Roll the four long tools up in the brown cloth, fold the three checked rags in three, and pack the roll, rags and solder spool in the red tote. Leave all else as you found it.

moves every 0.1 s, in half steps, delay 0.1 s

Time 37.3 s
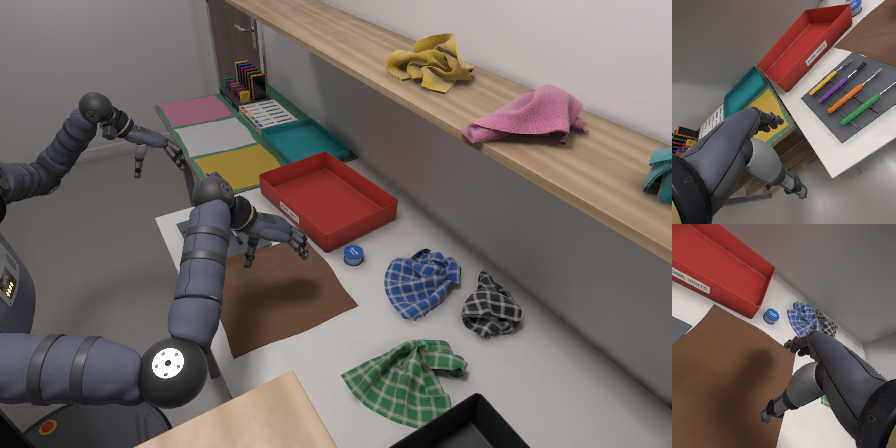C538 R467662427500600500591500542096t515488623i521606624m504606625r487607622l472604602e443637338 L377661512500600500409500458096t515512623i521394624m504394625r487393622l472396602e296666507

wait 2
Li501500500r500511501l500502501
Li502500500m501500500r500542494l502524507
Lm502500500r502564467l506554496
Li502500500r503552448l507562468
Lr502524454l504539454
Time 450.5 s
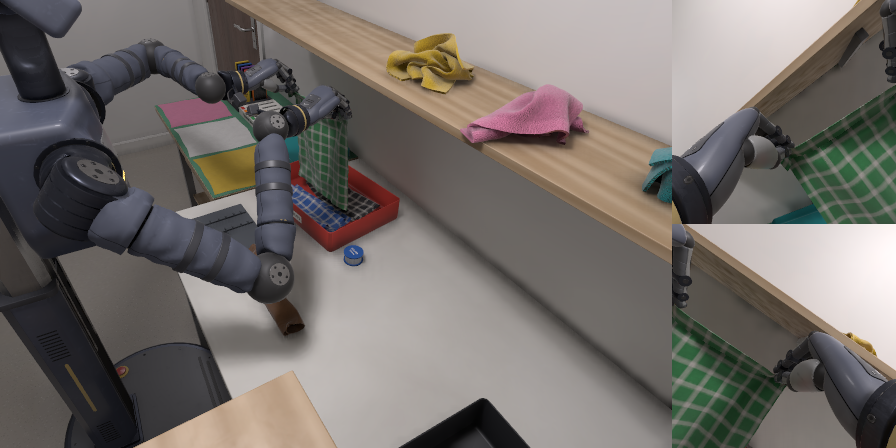C538 R501611500554562557543421544000t515541625i522550626m505551626r487547622l472549610e469646394 L470611538566562543448579466000t513455623i523449626m502450626r488453621l472451610e369601568

hold
hold
hold
hold
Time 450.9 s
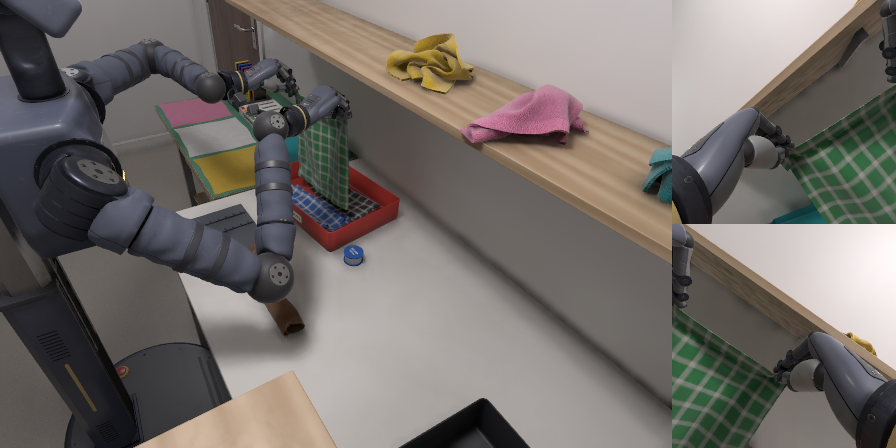C538 R501611500554562557543421544000t515541625i522550626m505551626r487547622l472549610e469646394 L470611538566562543448579466000t513455623i523449626m502450626r488453621l472451610e369601568

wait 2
R505504505 L503504504502500498500
R510510510 L508510509502498498500
R515514515500498498500 L515516514e506500499
R520518519502496498500 L520518519502498498500
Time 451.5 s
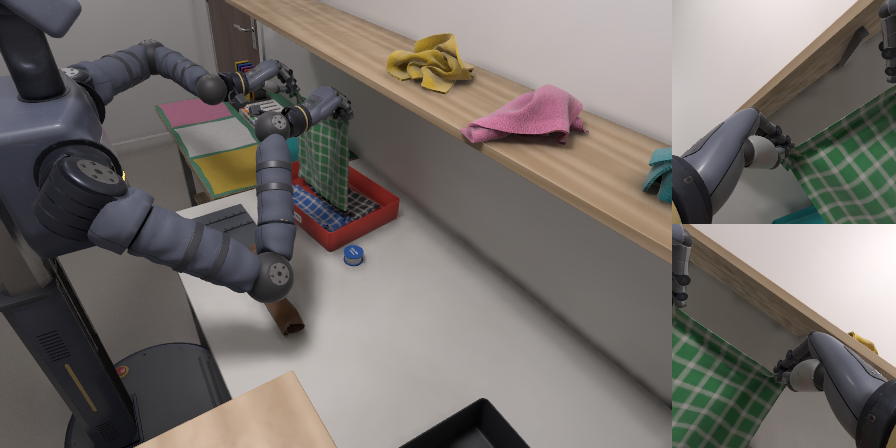C538 R502612501554562557543421544000t515541625i522550626m505551626r487547622l472549610e469646395 L471612539566561544449579466000t513455623i523449626m502450626r488453621l472451610e369602568

R524516522 L524514522502496498500
R527514525502498500500 L527512523
R532510529502498498500 L529508527502498498500
R532506529 L531506527
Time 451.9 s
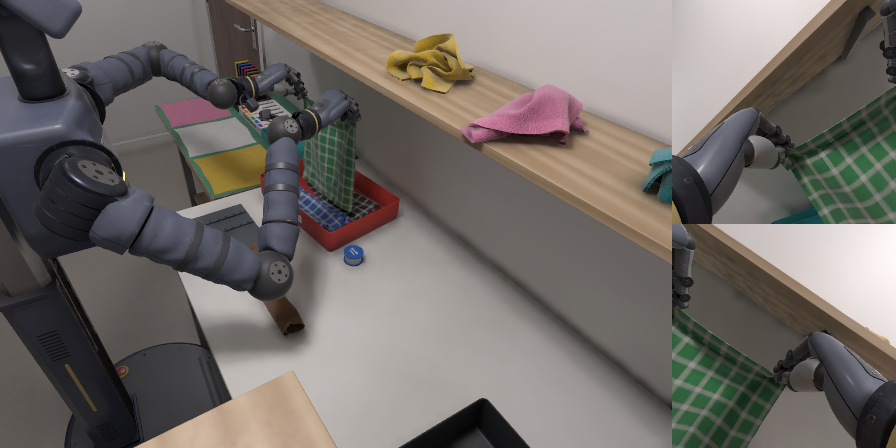C538 R507616506554561559541421545000t515541625i522550626m505551626r487547622l472549610e468647397 L476615544566560545451580466000t513455623i523449626m502450626r488453621l472451609e371603567

R531502525502500500500 L531504525
R528502521502500500500 L528502521e508498499
R526502518502500498500 L524500518502500498500e508494499
R521500514 L519500515
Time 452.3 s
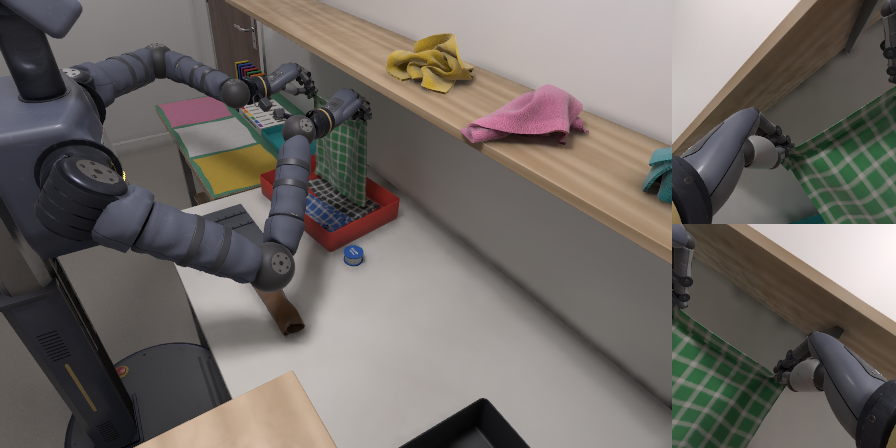C538 R514617512554560559540420544000t515541625i522550626m505551626r487547622l472549610e469645401 L483617550566559546451581466000t513455623i523449626m502450626r488453621l472451609e373604566

R516500509 L514500510
R510500508 L509500506
R505500503 L505500503
hold
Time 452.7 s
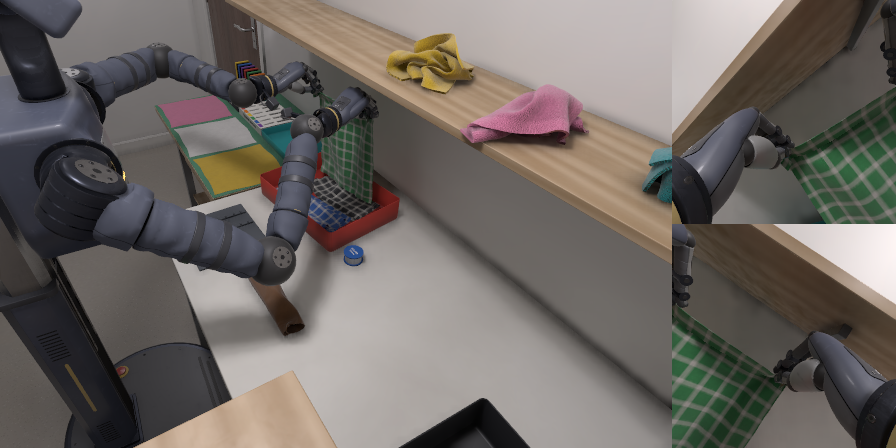C538 R518617515554559560540419544000t515541625i522550626m505551626r487547622l472549610e469644404 L487617552567558546452581467000t513455623i523449626m502450626r488453621l472451609e374603566

hold
hold
R500500500
hold
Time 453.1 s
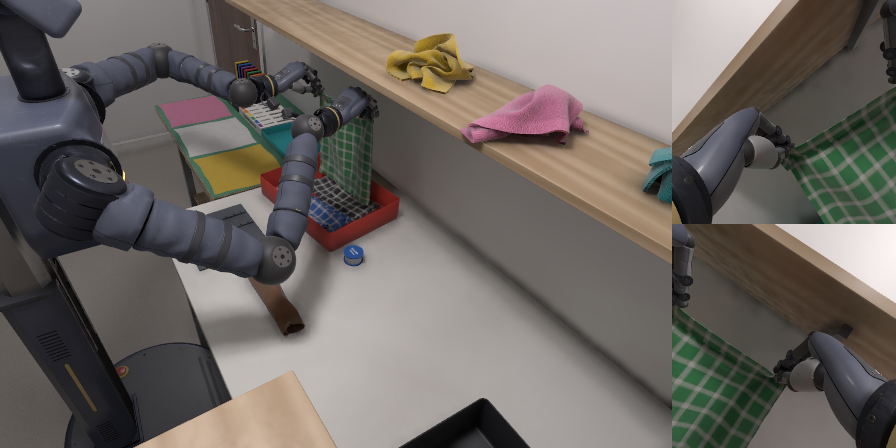C538 R518617515554559560540419544000t515541625i522550626m505551626r487547622l472549610e469644404 L487617552567558546452581467000t513455623i523449626m502450626r488453621l472451610e375603566

hold
hold
hold
hold
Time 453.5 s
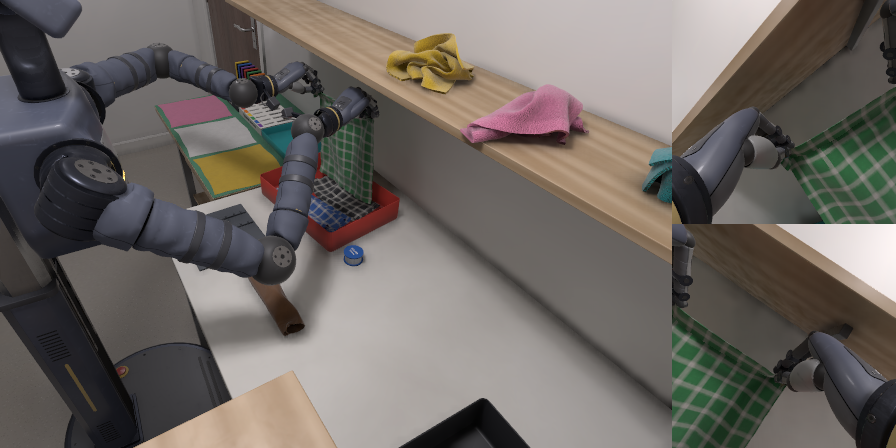C538 R518617515554559560540419544000t515541625i522550626m505551626r487547622l472549610e469644404 L487617552567558546452581467000t513455623i523449626m502450626r488453621l472451610e375603566

hold
R438518453490500510500e502510455 L440520452490500512500
R379544407477500521500e495524420 L381544406482500526500
R371576400470500526500e486530423 L373574400478500533500
R397600420467500531500 L399600419476500537500
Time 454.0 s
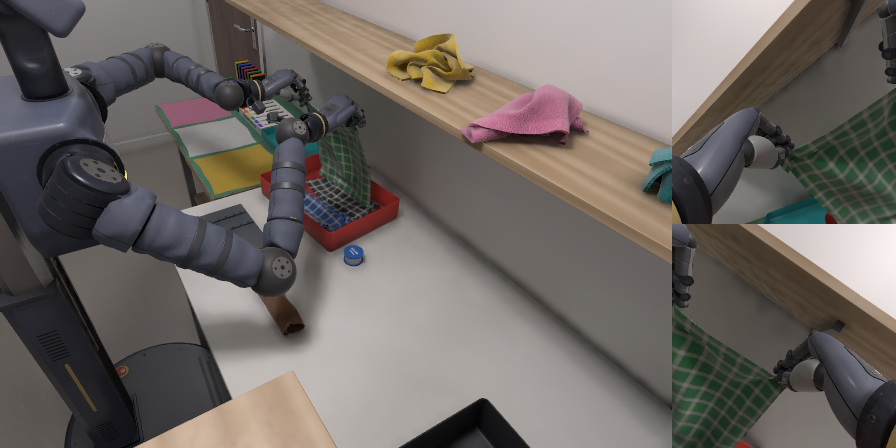C538 R505622505550568554545426550000t515541625i522550626m505551626r487547622l472549610e469647395 L474622543561567542445574461000t513455623i523449626m502450626r488453621l472451610e371603567

R445604457465500531500 L448606459474500537500
R484588489469500528500 L486588488476500535500e506508497
R498550500481500518500 L498550498486500521500
R498514498 L498514498495500507500
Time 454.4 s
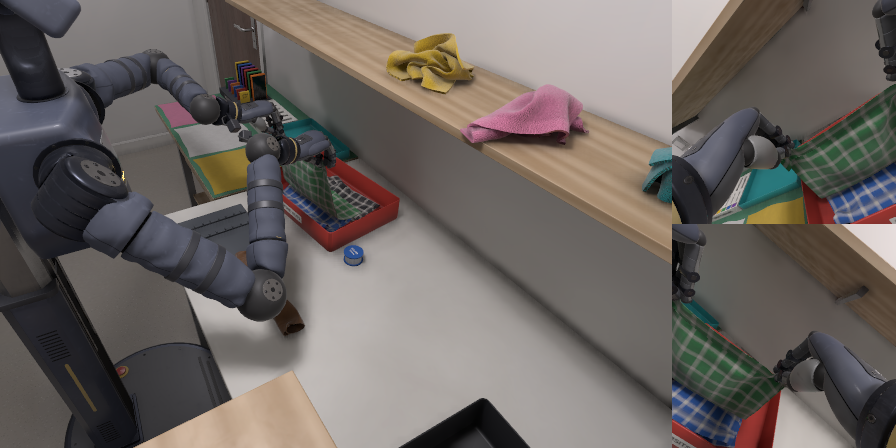C538 R490643493533587536559451564000t515542625i522551626m505551626r487547622l472549610e466651388 L460643531541587528429549450000t513454623i523449626m502450626r488453621l472451609e370608567

hold
hold
R502500502
hold
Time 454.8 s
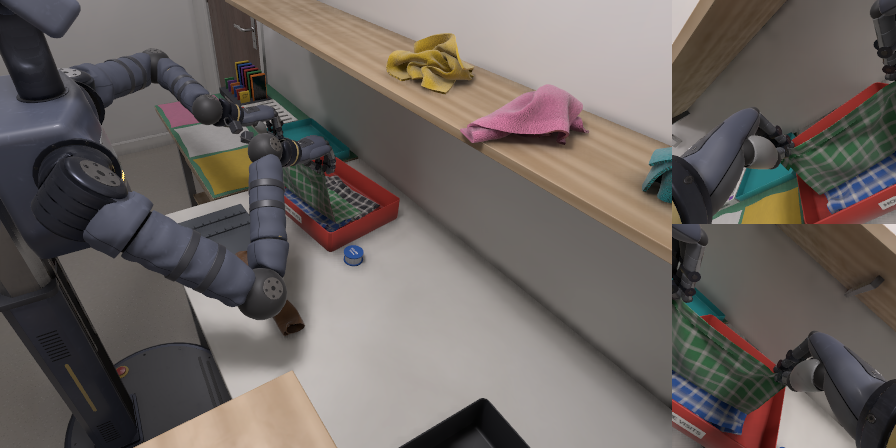C538 R490645493531589534560454566000t515542625i522551626m505551627r487547622l472549610e466650388 L459645530538589526427546449000t513454623i523449626m502450626r488453621l472451609e370608567

R505500505498500502500 L505500505498500502500
R514502512497500505500 L514502512497500505500
R524506520495500505500 L524506520497500507500
R531510527491498506500 L531510527496500509500
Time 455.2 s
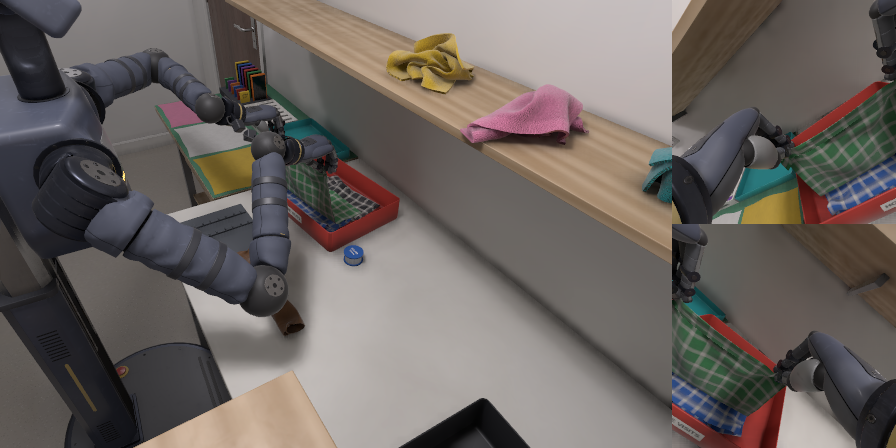C538 R492645494529590533561456566000t515542625i522551626m505551627r487547622l472549610e467650390 L461645532536590525426544449000t513454623i523449626m502450626r488453621l472451609e370607567

R534512528491498506500 L534514528494498509500
R532516529493500507500 L532516529493498507500t506469483
R529520527493500507500 L529518525495500507500
R529522525495500505500 L527522523495500505500
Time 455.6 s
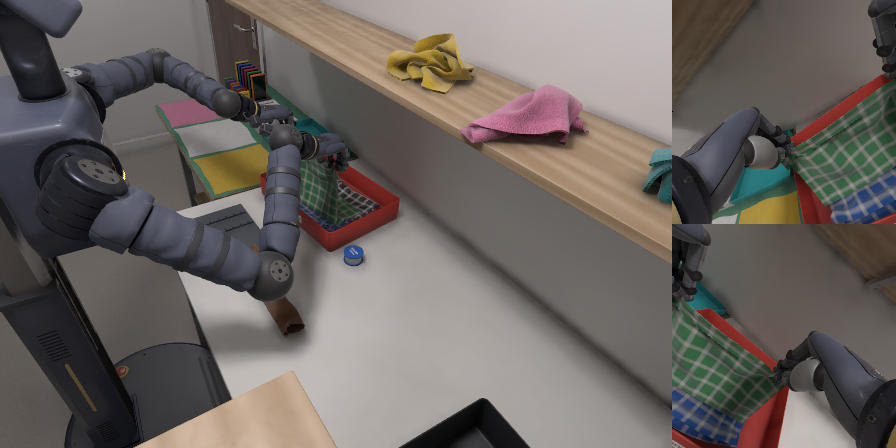C538 R498649500524593527562464569000t515542625i522551626m505551627r487547622l472549610e468646397 L468649538530593521424537446000t513454623i523449626m502450627r488453621l472451609e372607566

R529526523496500503500 L527526523497500505500e513500495
R526530521496500503500 L526530521497500505500m503513493
R524530520496500503500 L526528521497500505500
R524530520496500503500 L524530522497500505500
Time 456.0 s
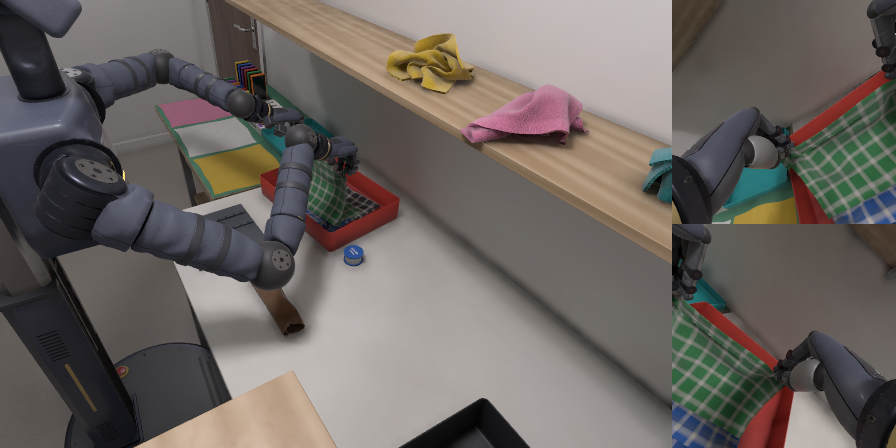C538 R505654506521595523563469571000t515542625i523551626m505551627r487547622l472549610e469645402 L474654543526595518423532445000t513454623i523449626m502450627r488453621l472451609e374608566

R526530521494500503500e504488522 L524530522497500505500
R526530521495500505500 L526530520497500505500
R526528520497500505500 L526530520497500505500
R524530520496500503500 L526528520497500505500
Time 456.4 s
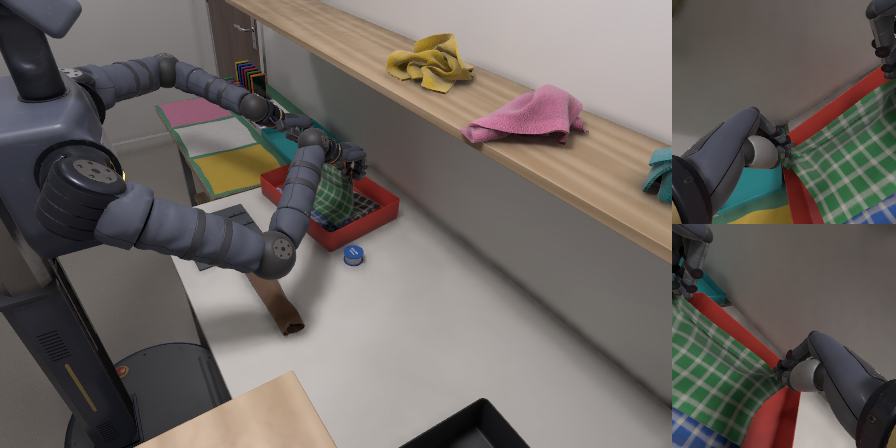C538 R510661510518596520564473572000t515542625i523551626m505551627r487547622l472549610e469643407 L479661548522596516421527445000t513454623i523449626m503449627r488453621l472451609e378610564

R526530520496500503500 L526528520497500505500
R526530520494500503500 L526530520497500505500
R524528520494500503500 L524530520497500505500e521502490
R522526518495500505500 L522526518497500505500
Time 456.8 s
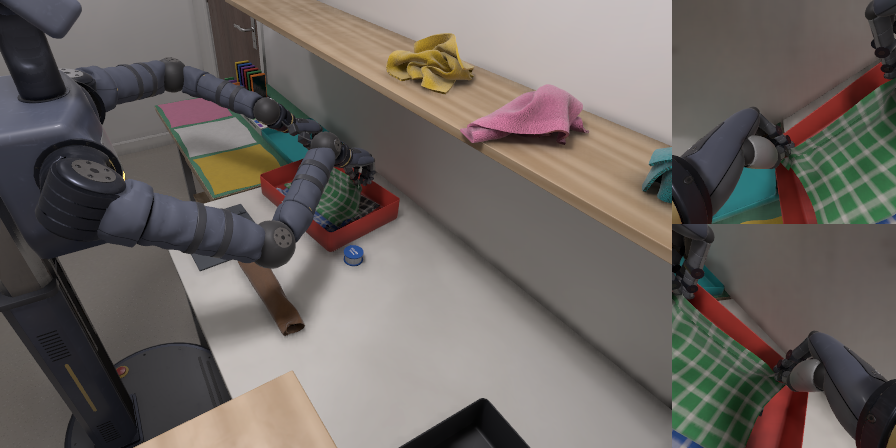C538 R516668514515597516565478573000t515542625i523551626m505551627r487547622l472549610e468641413 L485668552519597513420523444000t513454623i523449626m503449627r488453621l472451609e382612562

R519522515497500505500 L519520515497500505500
R514516510496500503500 L514516510
R509508506 L507508507498500502500
hold
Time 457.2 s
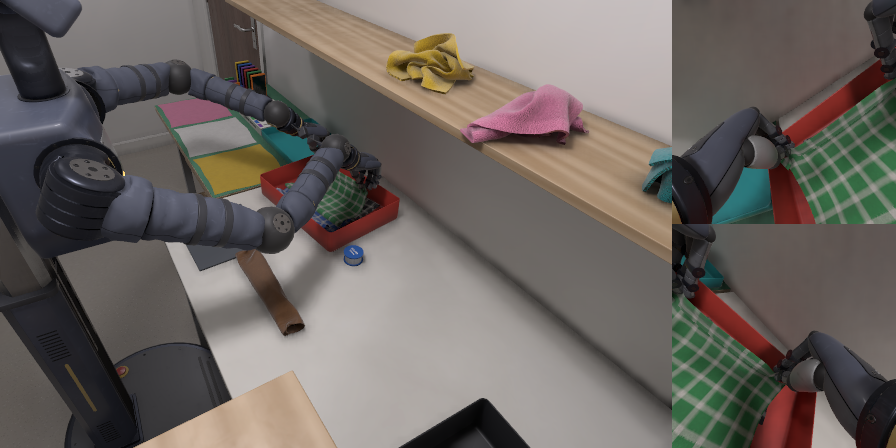C538 R520673518512598513565483574000t515542625i523551626m505552627r487547622l472549610e467637420 L489673555515598511420519444000t513454623i523449626m503449627r488453621l472451609e386613560

hold
L500498498
hold
R500502498
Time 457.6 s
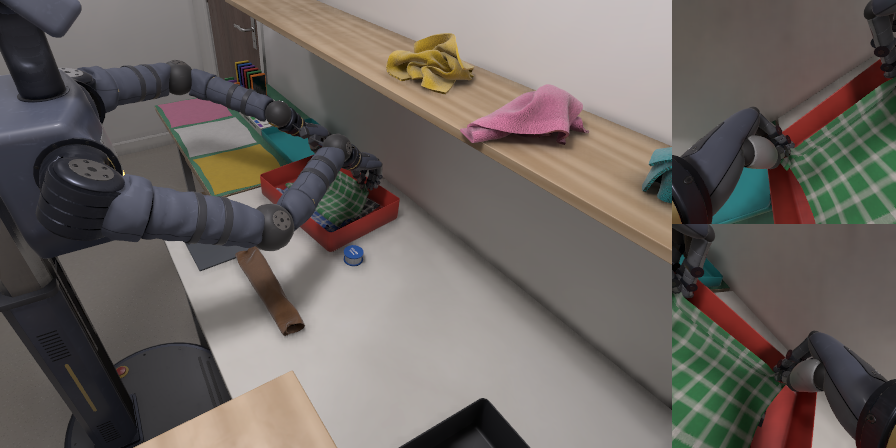C538 R521674518512598513565482574000t515542625i523551626m505552627r487547622l472549610e467637420 L490673556515598510420518443000t513454623i523449626m503449627r488453621l472451609e386613560

R498506498496500503500 L500506500498500502500
R498512498495500505500 L500512498497500505500
R496512499493500507500 L497514496495500507500
R493512495491500508500 L493512493494500509500
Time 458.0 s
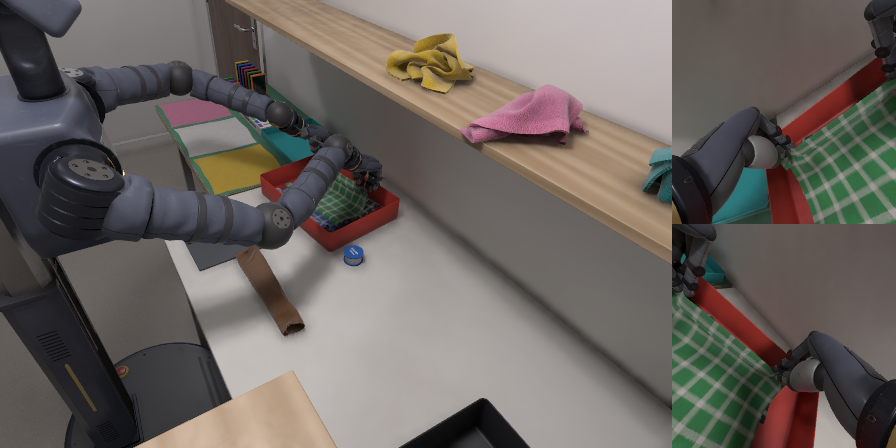C538 R520676518509599510566486574000t515542625i523551626m505552627r487547622l472549610e467637421 L489675555512599508419515443000t513454623i523449626m503449627r488453621l472451609e387613559

R488508492489500508500 L488510490492500512500
R483508487489500508500 L484506489492500512500
R481506485491500508500 L481504487494500511500
R483506485490500510500 L481506487494500511500
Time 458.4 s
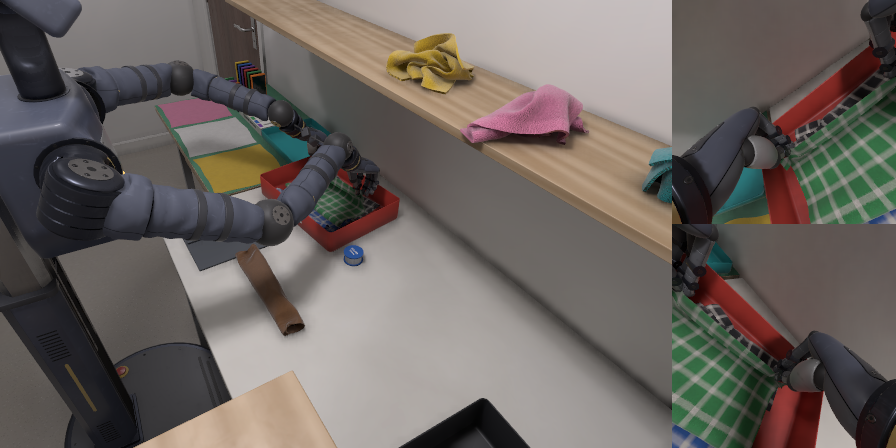C538 R517678515503600503566496575000t515542625i523551626m506552627r487547622l472549610e467636423 L486677553504600503418505443000t513453623i523449626m503449627r488453621l472451609e388613559

R483506487490500510500 L483506487492500510500
R484506489491500508500 L485508486492500510500
R484506489489500508500 L483508487492500512500
R484506489490500510500 L485508486492500512500
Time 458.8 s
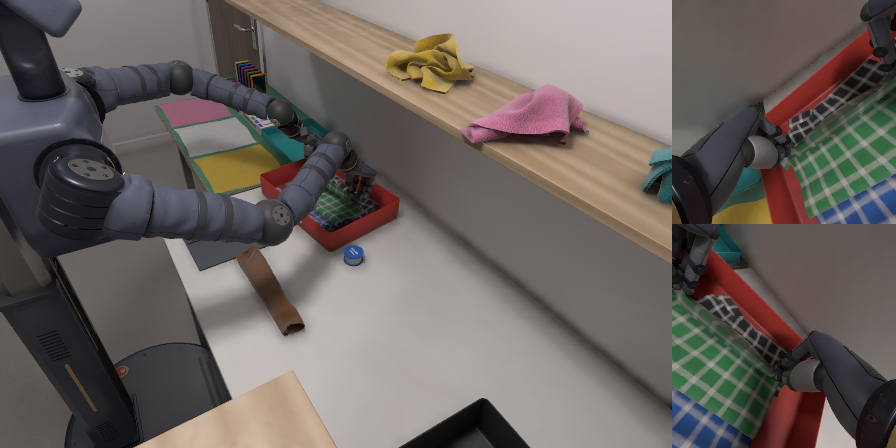C538 R513679512496600496567506574000t515542625i523551626m506552627r487547622l472549610e467636422 L482679550496600497418495443000t513453623i523449626m503449627r488453621l472451609e387613559

R484508489490500510500 L486508488494500511500e504492499
R486510488489500508500 L484508489494500511500
R486508488491500508500 L486508488492500510500
R484508489491500508500 L486510488492500510500
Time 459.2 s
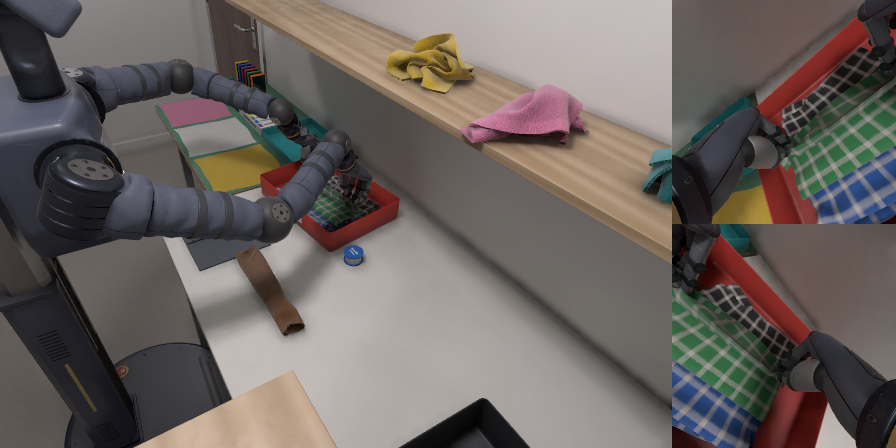C538 R509681510489599488566516573000t515543625i523552626m506552627r487547622l472549610e467635424 L479681547488599491419485443000t513453623i523449626m503449627r488453621l472451609e388612559

R483512487489500508500 L484512489492500512500
R483514487490500510500 L483514487492500512500
R486514488492500510500 L485514486494500509500
R486514488493500507500 L485514486496500509500
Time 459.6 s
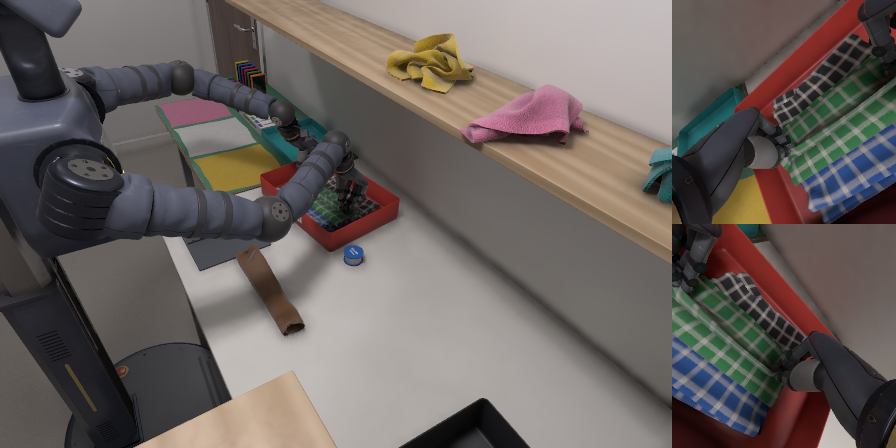C538 R505684507483597481565526572000t515543625i523552626m506552627r487547622l472549610e466635425 L475684544480597485421475444000t513453623i523449626m503449627r488453621l472451609e388613559

R486512490493500505500 L488512490495500507500
R490510492494500503500 L490510492497500505500
R495504495
L498502498
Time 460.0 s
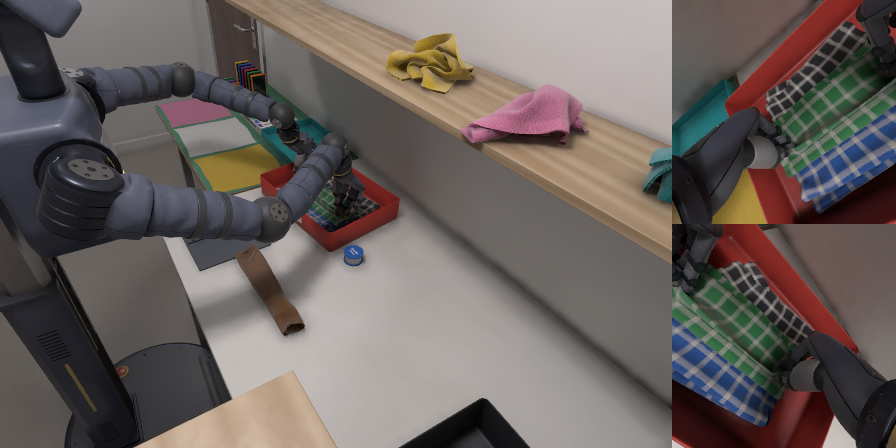C538 R503686505479595477564531571000t515543625i523552626m506552627r487547622l472549610e465636425 L472686542475595483422470445000t513453623i523449626m503449627r488453621l472451609e389614558

R500500500
hold
hold
R495500497 L495500497
R491500494 L491500494
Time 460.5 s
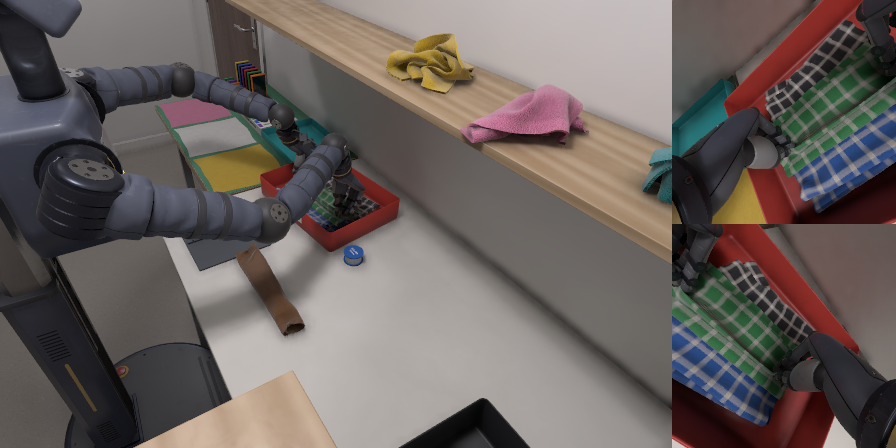C538 R503686504479595477564531571000t515543625i523552626m506552627r487547622l472549610e465636425 L472686542475595483422470445000t513453623i523449626m503449627r488453621l472451609e388614558

R488502490502500500500 L488500490
R488502488502500498500 L486502488502500498500
R488502488504500497500 L486504488
R488504490504500497500 L488504490502500498500
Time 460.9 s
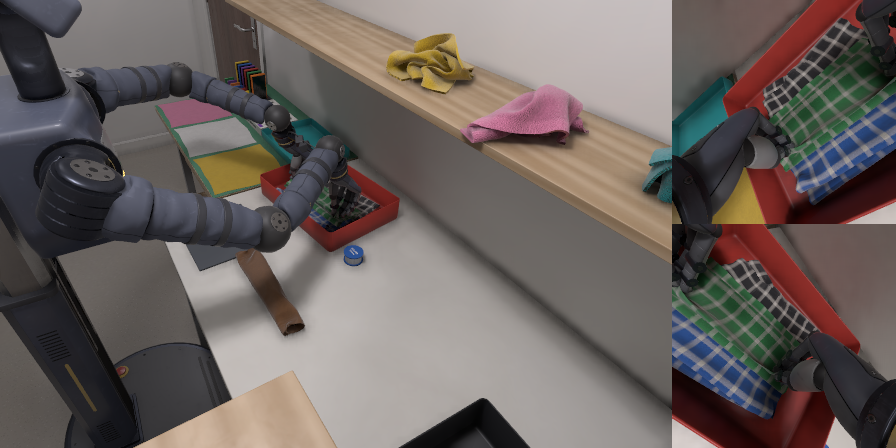C538 R500687502481596478564529571000t515543625i523552626m506552627r487547622l472549610e466639421 L469687540476596483422471445000t513453623i523449626m503449627r488453621l472451609e387614559

R491506494504500497500 L491504494503500495500
R495504495e505504485 L493504495
hold
hold
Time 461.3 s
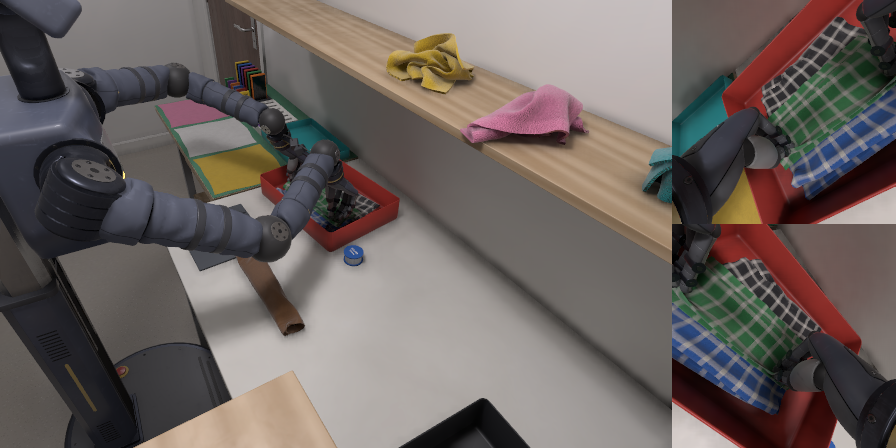C538 R499688501482596480564526572000t515543625i523552626m506552627r487547622l472549610e466642417 L467688538479596485421474445000t513453623i523449626m503449627r488453621l472451609e384615560

R500500500500500500500 L500500500
hold
Rt504536481 Li496522489
Rt503526487i497485493m499492494r500504500l500503500 Lt505480490i497515493m502508494r499496501l500496500
R500498500t501505496i498500498m499503497r500511501l499509500 L500498500t503500498i498500498m501497497r500492500l499491500
R500496500t500490499i499511500m499510498r500514500l500513500 L498496500t502515501i499489500m501490498r500488500l500485500
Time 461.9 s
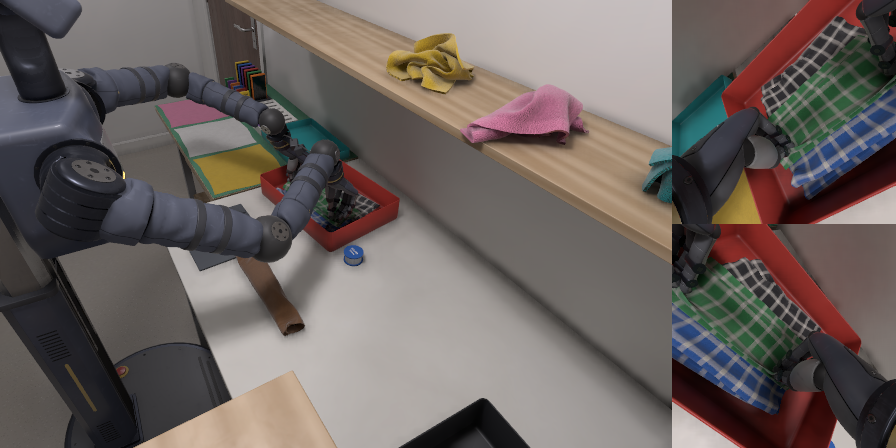C538 R499688501482596480564526572000t515543625i523552626m505552627r487548622l472550610e466641417 L467688538479596485421474445000t513452623i523448626m503448627r488453622l472450609e384615560

R498494500t501487500i499510499m500510499 L498494500t502519502i497489499m500490498l500490500
R498494498t501485501i499510499m500509500r500507499l500507500 L500494498t503520503i498490499m500492499r500491500l500493500e500490502
R500494498t500493501i499504500m500503501l501504500 L500494498t500508501i499496499m500497500l501497500
R500490498t500499500i500501500 L500492498t500501500i500499500
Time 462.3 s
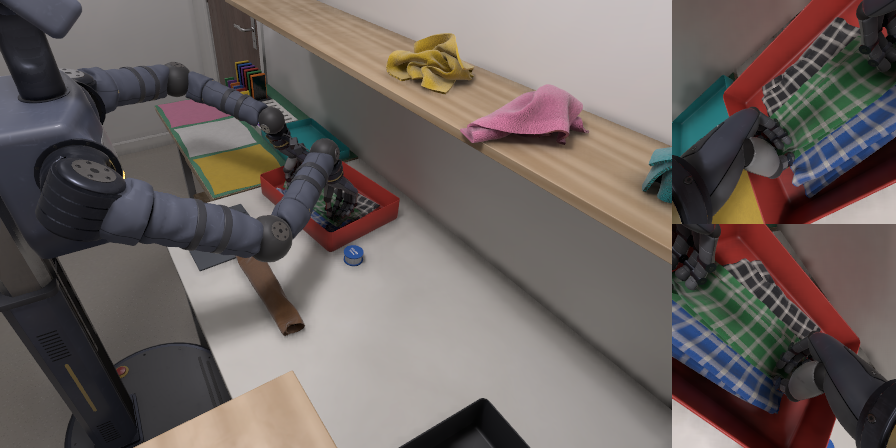C538 R498687501482596480564527572016t515532624i521562625m504563625r487562622l472562610e466641417 L467687538479596485421474444016t515469624i521437625m504437625r488441621l472437609e384614561

R498488498i500499500m500499500 L498490498i501501500
L498492498t500498500m500501500
R500498500i500499500 Li500501500
hold
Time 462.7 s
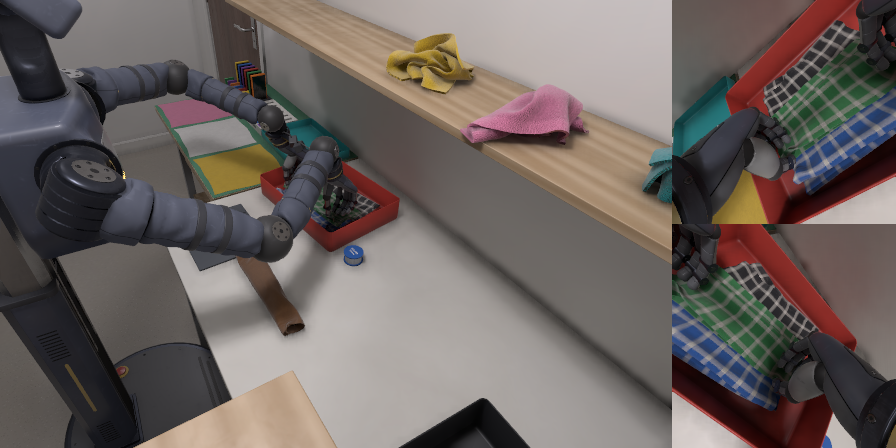C538 R498685501482596480564526572017t515531624i521563625m504563625r487563621l473565610e467641416 L467685538479596485421474445018t515470624i521437625m504437625r488437621l473435609e384613561

hold
R498490498503500495500t500495500i500505500m500505500r500505500l500506500 L500488500503500495500t500505500i500495500m500495500r500494500l500494500
R498476498507500493500t500493500i500507500m500507500r500507500l500508500 L498476498506500491500t500507500i500493500m500493500r500492500l500492500
R495468495511500492500 L495468497508500488500
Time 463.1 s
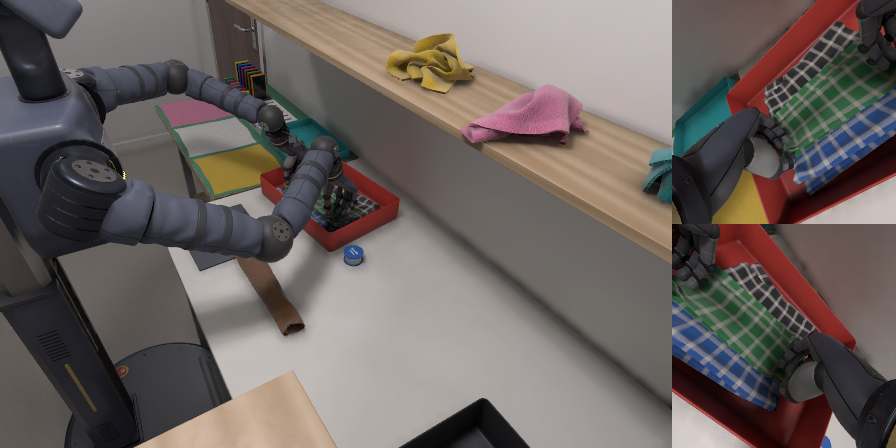C538 R498684501484597481565525572018t515530624i521563625m504564625r487564621l473566610e467641416 L467684538480597485421475444018t515470624i521436625m504437625r488436621l473434610e384613561

R493466493512500490500 L493466495508500488500
R493468493512500490500 L493466493508500488500
R493468493510500490500 L491468494510500488500
R490470492510500490500 L488470492510500488500
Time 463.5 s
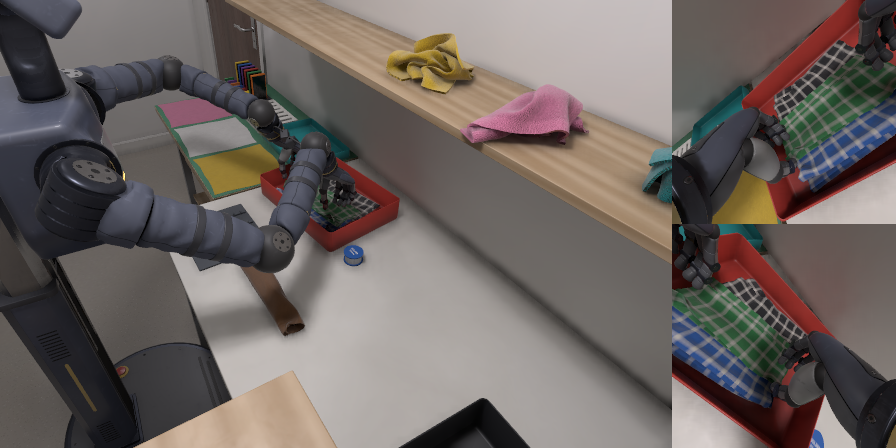C538 R497677500491599490566514574030t515524624i521570625m504570625r487570621l473572610e468643410 L466677537489599492419486443030t515476624i521430625m504430625r488429621l473428609e380611563

R488472490512500490500 L488470490508500488500
R488474490511500492500 L488474490508500488500
R490476492509500492500 L488478490508500488500
R491484494507500495500 L490484492504500491500e491490504
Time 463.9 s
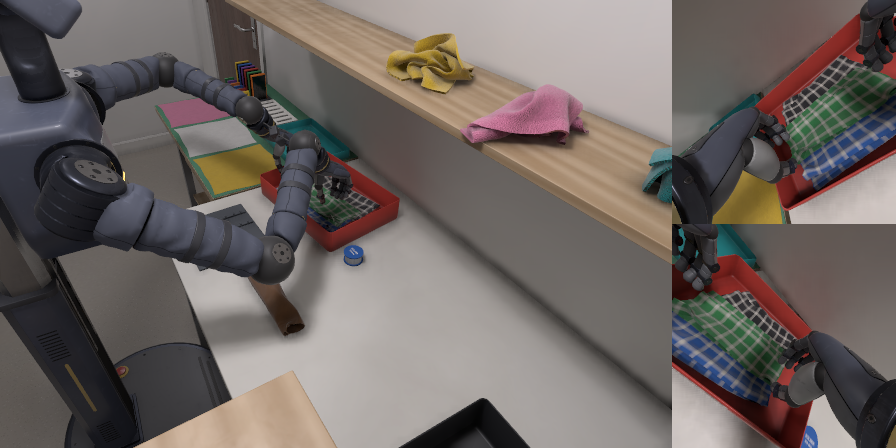C538 R495671498499600498567502574031t515524624i521570625m504570625r487570621l473572610e468645404 L464670536498600499418498442030t515476624i521430625m504430625r488429621l473427609e376609565

R493490493505500495500 L493490495503500495500
R497494496
L500498498
L500498500500500500500
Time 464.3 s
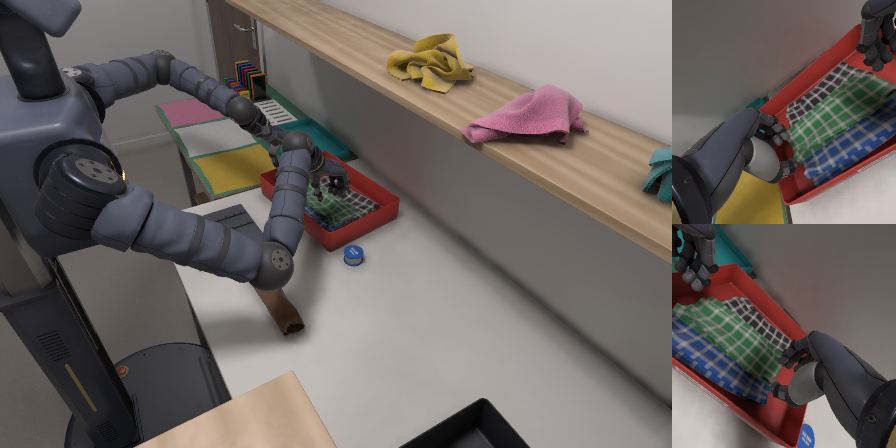C538 R494668497503600502567497574031t515524624i521570625m504570625r487570621l473572610e468645401 L463668534503600502418503442030t515476624i521430625m504430625r488429621l473427609e375608565

hold
hold
Re487518507 L500500500
Re469536518
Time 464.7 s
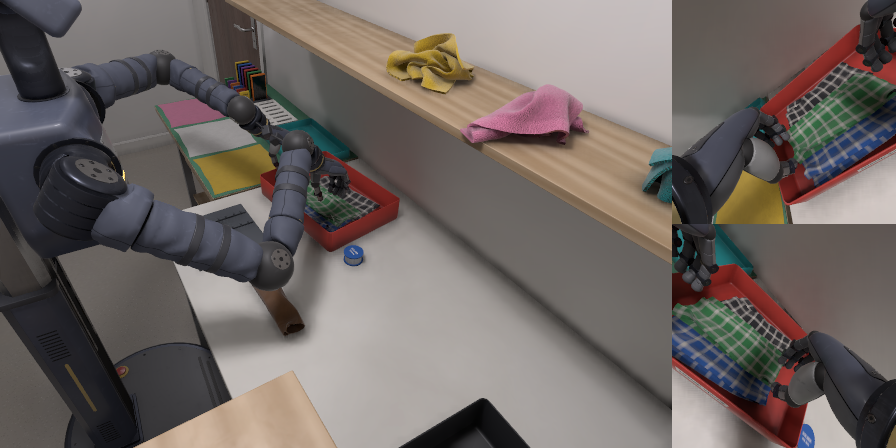C538 R494668497503600502567497574031t515524624i521570625m504570625r487570621l473572610e468645401 L463668534503600502418503443030t515476624i521430625m504430625r488429621l473427609e375608565

Re460542524
Re458538526
Re460532526
hold
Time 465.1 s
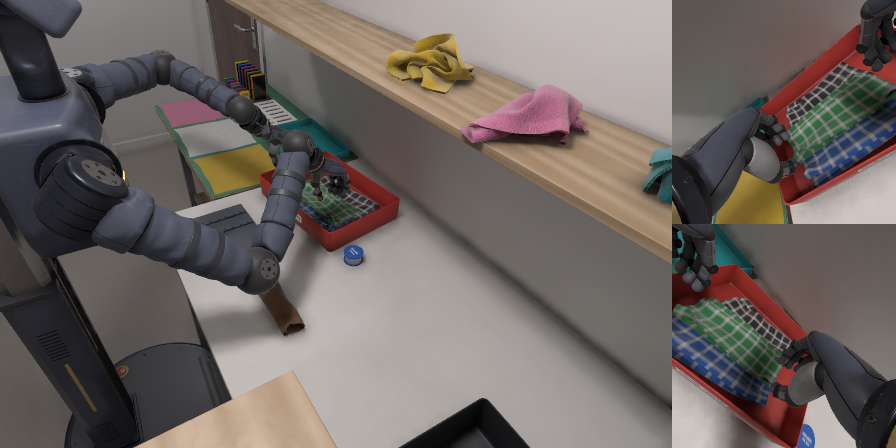C538 R494668497502600502567497574031t515524624i521570625m504570625r487570621l473572610e460653406 L463668534503600502418503442030t515476624i521430625m504430625r488429621l473427609e375608565

hold
hold
R500498498t500499500i500501500m500501500r500501500l500501500 L499500496t500501500i500499500m500499500r500499500l500499500
R495498487t500495500i500504500m500504500r500504500l500504500e507500482 L495498487500502500500t500505500i500496500m500496500r500496500l500496500
R492498469i500504500m500504500e514498465 L491498475m500496500
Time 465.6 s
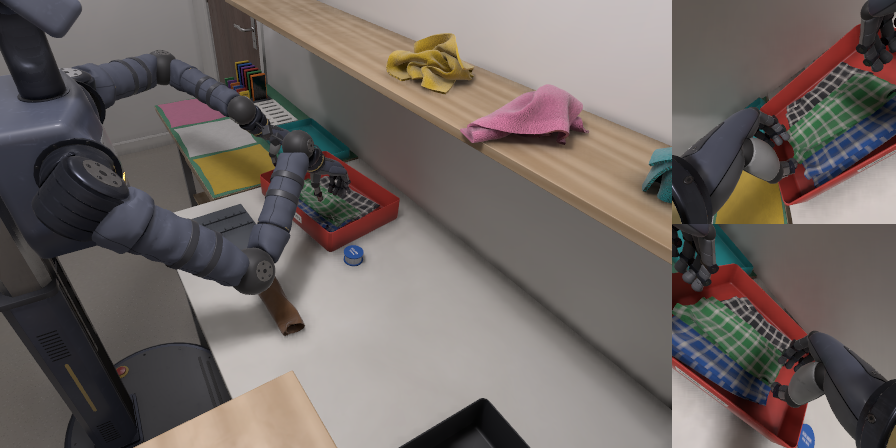C538 R494668497502600502567497574031t515524624i521570625m504570625r487570621l473573610e458655408 L463668534503600502418503442031t515476624i521430625m504430625r488429621l473427609e375608565

R489496451500502502500e510504453 L488496459500504500500
R486496437500506502500e500510447 L485494444500506502500
R482496426498506502500e495516442 L482494434500506502500
R481496420498506500500e492516436 L481496432498506502500
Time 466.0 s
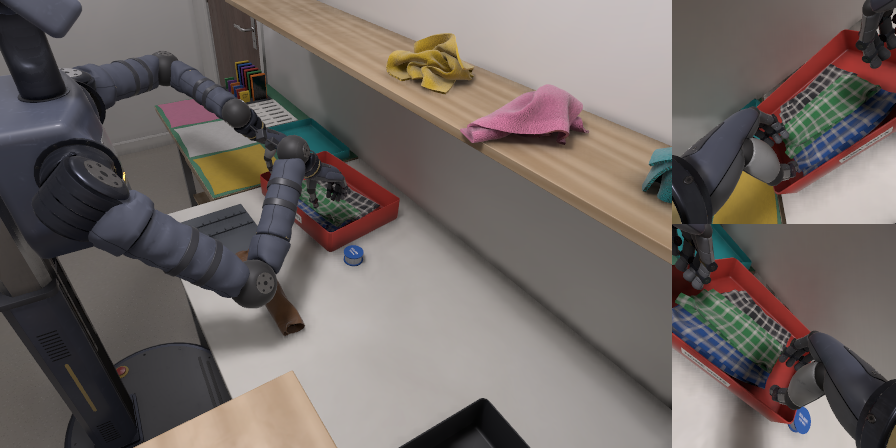C538 R491667487502600502569497573039t515520624i521574625m504574625r487574621l473576610e459657398 L460667526503600502417503445039t515481624i521426625m504426625r488425621l473424609e377608565

R481498418498506500500 L481498430498506502500
R481498418498506502500 L480498428500506502500
R481500418498504502500 L482498428500506502500
R481500418498506502500 L482500428498506502500
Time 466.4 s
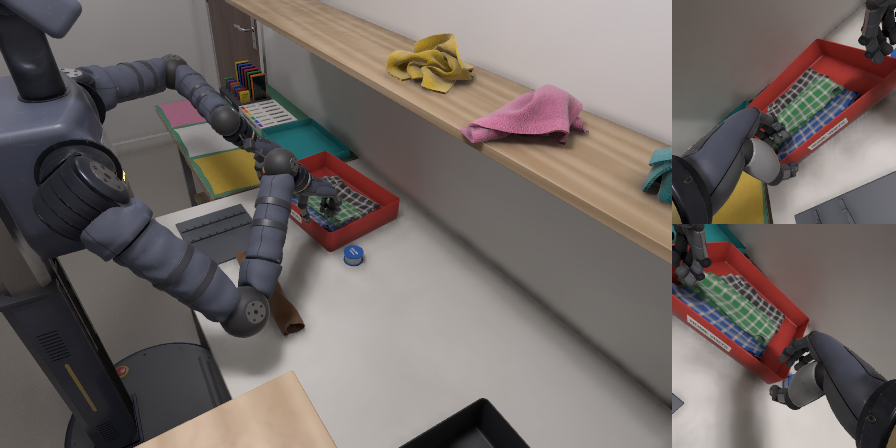C538 R487667469502600502572498569039t515519624i521574625m504574625r487574621l473576610e457660383 L456666510501600501414502449039t515481624i521426625m504426625r488425621l473424609e384610561

R483500418498506502500 L482500428498506502500e546506473
R481500418498506502500 L482500428498506502500e549504468
R481502418498506502500 L484502428498506500500
R483504418498506500500 L484508428500506500500
